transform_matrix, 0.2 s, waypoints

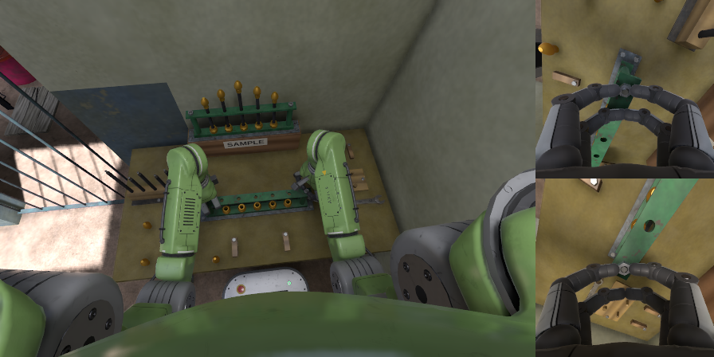R 399 -184 121, 0 0 -100, 85 52 0, 11, tips 19 -14 130, 18 13 130, -18 7 128, -18 -6 128. L 397 150 120, 0 0 -100, 94 33 0, 11, tips 19 14 131, 18 -14 131, -18 -5 129, -18 5 129. Base. Camera 92 -7 878, 43 -5 -90, -11 -99 0
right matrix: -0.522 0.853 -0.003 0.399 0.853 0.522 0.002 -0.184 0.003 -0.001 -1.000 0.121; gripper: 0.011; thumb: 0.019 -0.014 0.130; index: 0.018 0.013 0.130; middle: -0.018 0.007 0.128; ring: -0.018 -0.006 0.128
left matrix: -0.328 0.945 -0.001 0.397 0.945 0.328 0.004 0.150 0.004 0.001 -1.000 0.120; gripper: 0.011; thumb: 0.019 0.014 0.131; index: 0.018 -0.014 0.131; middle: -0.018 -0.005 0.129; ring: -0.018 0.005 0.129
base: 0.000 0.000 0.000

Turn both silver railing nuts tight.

right matrix: -0.052 0.999 -0.002 0.391 0.999 0.052 0.003 -0.187 0.003 -0.002 -1.000 0.119; gripper: 0.000; thumb: 0.019 -0.010 0.128; index: 0.018 0.005 0.126; middle: -0.018 0.005 0.127; ring: -0.018 -0.005 0.127
left matrix: -0.321 0.947 -0.002 0.397 0.947 0.321 0.001 0.149 0.001 -0.001 -1.000 0.118; gripper: 0.000; thumb: 0.018 -0.005 0.117; index: 0.018 0.016 0.108; middle: -0.018 0.020 0.109; ring: -0.018 -0.020 0.109
base: 0.000 0.000 -0.001
